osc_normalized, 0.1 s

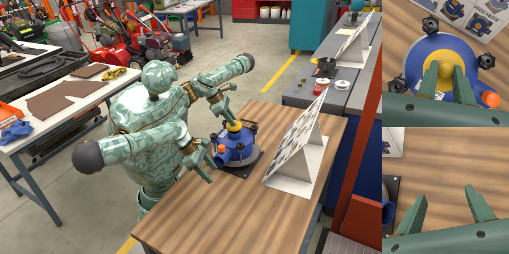R 464 -127 1020, 50 15 -85, 31 -95 1, 58. L 412 145 1062, 46 18 -87, 35 -94 0, 22. Base. Camera 879 -692 1717, -53 63 -57, 81 57 -13

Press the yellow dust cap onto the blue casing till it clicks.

[0.000, 0.000, 0.000, 0.000, 0.000, 0.000, -0.06, 0.000, 0.000, 0.000, 0.000, 0.000, 0.000, 0.99, 0.000, 0.000, 0.000]
